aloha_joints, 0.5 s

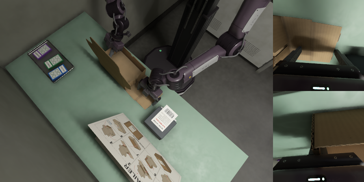R joints 48 45 -97 94 -16 -47 109, 495 -179 25, 53 -2 -85, 4 100 1, 9. L joints 14 13 -18 75 -46 -68 61, 510 150 17, 17 -5 -98, 2 100 -5, 110. Torso joints 866. Base. Camera 760 314 902, -24 -24 -94, -72 70 1
[0.240, 0.219, -0.309, 1.316, -0.807, -1.180, 1.068, 1.00, 0.846, 0.791, -1.690, 1.632, -0.287, -0.817, 1.903, 0.08, 0.866, 0.000, 0.000, 0.000]

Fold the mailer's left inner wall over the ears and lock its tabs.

[0.252, 0.213, -0.365, 1.305, -0.756, -1.182, 1.067, 1.00, 0.843, 0.789, -1.721, 1.621, -0.222, -0.815, 1.875, 0.00, 0.866, 0.000, 0.000, 0.001]
